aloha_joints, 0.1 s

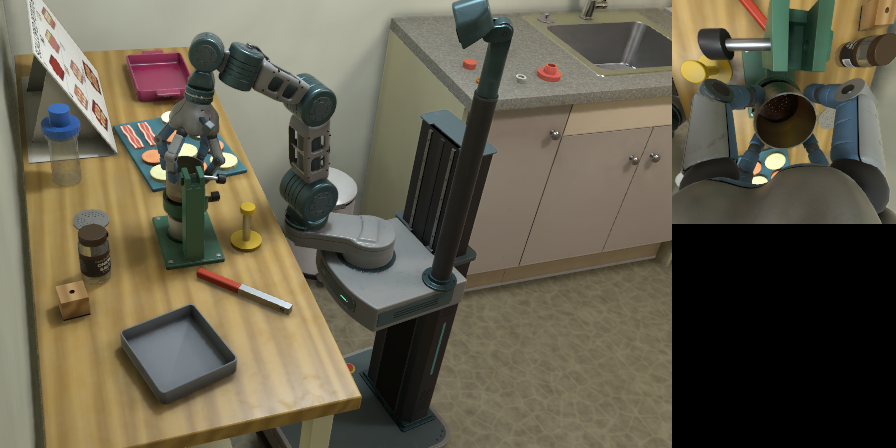R joints 35 -41 -2 69 33 101 26, 522 -76 1246, 23 13 -97, 60 -80 4, 74, tips 0 -45 156, 47 0 157, 0 47 157, -48 0 157. Torso joints 583. Base. Camera 1007 1230 2173, -45 -66 -60, -86 49 11
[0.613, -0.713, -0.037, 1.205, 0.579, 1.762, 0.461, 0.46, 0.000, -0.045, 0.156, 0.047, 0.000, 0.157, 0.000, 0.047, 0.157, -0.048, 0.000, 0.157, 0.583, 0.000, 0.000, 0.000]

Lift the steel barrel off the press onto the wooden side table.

[0.584, -0.644, -0.124, 1.255, 0.423, 1.750, 0.592, 0.37, 0.000, -0.022, 0.148, 0.010, 0.000, 0.143, 0.000, 0.007, 0.141, -0.009, 0.000, 0.142, 0.583, 0.000, 0.000, 0.000]
